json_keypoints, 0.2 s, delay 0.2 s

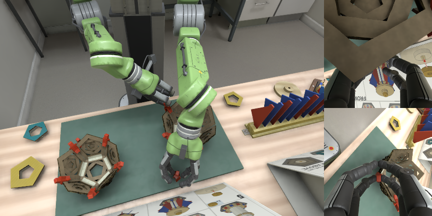R 452 107 115, -4 64 -77, 59 64 50, 0, tips 18 -6 146, 18 7 146, -18 12 147, -18 -10 147. L 703 121 59, 47 -17 -86, 34 94 0, 18, tips 19 17 147, 18 -17 147, -18 -18 147, -18 18 147. Base. Camera 858 63 609, -59 4 -80, 6 100 1
{"right": {"points": [457.2, 30.9, 207.3, 446.5, 101.0, 110.0, 458.3, 113.8, 119.9], "thumb": [18.4, -6.2, 145.6], "index": [18.4, 7.0, 145.9], "middle": [-18.4, 12.0, 147.0], "ring": [-18.4, -9.9, 147.4]}, "left": {"points": [645.9, 141.1, 162.9, 709.2, 138.8, 59.2, 696.4, 103.4, 59.0], "thumb": [18.5, 16.8, 146.6], "index": [18.4, -16.8, 147.0], "middle": [-18.4, -18.0, 146.5], "ring": [-18.4, 17.9, 146.5]}, "base": [0.0, 0.0, 0.000]}

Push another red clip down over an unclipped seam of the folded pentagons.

{"right": {"points": [458.5, 35.2, 198.5, 448.8, 105.2, 101.0, 460.5, 117.9, 111.0], "thumb": [18.4, -3.5, 145.2], "index": [18.4, 3.7, 144.8], "middle": [-18.4, 4.5, 144.4], "ring": [-18.4, -2.4, 144.8]}, "left": {"points": [645.2, 141.4, 162.9, 705.9, 131.5, 59.3, 698.6, 111.3, 59.2], "thumb": [18.5, 8.7, 146.6], "index": [18.4, -7.5, 147.0], "middle": [-18.4, -10.2, 146.6], "ring": [-18.4, 10.2, 146.6]}}
